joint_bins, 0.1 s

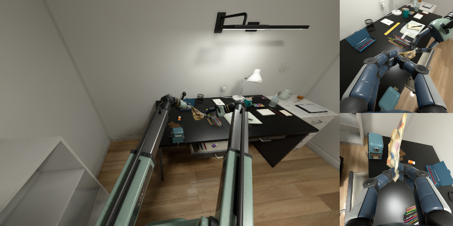R joints 33 95 274 54 -97 -28, 722 -373 981, 38 72 -59, 90 -15 40, 0, tips 0 -7 146, 12 6 148, -12 6 147. L joints -22 103 212 37 -56 47, 736 -235 1071, 47 -72 -52, -84 -54 0, 0, tips 0 5 147, 12 -5 148, -12 -5 148. Torso joints 549. Camera 47 -11 1535, 80 -9 -60, -11 -99 0

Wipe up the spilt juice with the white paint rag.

126 131 126 122 129 132 0 128 128 128 128 128 128 128 128 128 131 123 129 134 131 120 0 128 128 128 128 128 128 128 128 128 128
